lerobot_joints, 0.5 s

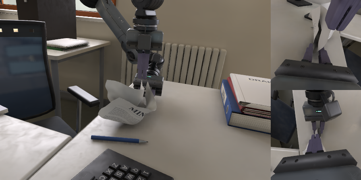R joints 82 -2 -114 60 -64 4 -122, 530 8 123, 2 1 -100, 99 13 2, 1. L joints 50 4 -124 18 28 58 -103, 542 1 23, -1 -91 -42, -100 2 0, 24. Torso joints 470. Base. Camera 599 -557 291, -14 92 -36, 98 18 7
{"right_j1.pos": 82.4, "right_j2.pos": -1.8, "right_j3.pos": -114.5, "right_j4.pos": 60.3, "right_j5.pos": -64.3, "right_j6.pos": 4.3, "right_j7.pos": -122.3, "right_grip.pos": 2, "left_j1.pos": 49.5, "left_j2.pos": 4.4, "left_j3.pos": -124.2, "left_j4.pos": 17.5, "left_j5.pos": 27.6, "left_j6.pos": 58.0, "left_j7.pos": -102.6, "left_grip.pos": 25, "t1.pos": 470.2, "forward.pos": 0.0, "left.pos": 0.0, "turn_left.pos": 0.0}

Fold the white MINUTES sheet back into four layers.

{"right_j1.pos": 82.4, "right_j2.pos": -1.8, "right_j3.pos": -114.5, "right_j4.pos": 60.3, "right_j5.pos": -64.3, "right_j6.pos": 4.3, "right_j7.pos": -122.3, "right_grip.pos": 0, "left_j1.pos": 49.5, "left_j2.pos": 4.3, "left_j3.pos": -124.1, "left_j4.pos": 17.5, "left_j5.pos": 27.5, "left_j6.pos": 58.0, "left_j7.pos": -102.6, "left_grip.pos": 13, "t1.pos": 470.3, "forward.pos": -0.1, "left.pos": -0.1, "turn_left.pos": 0.0}
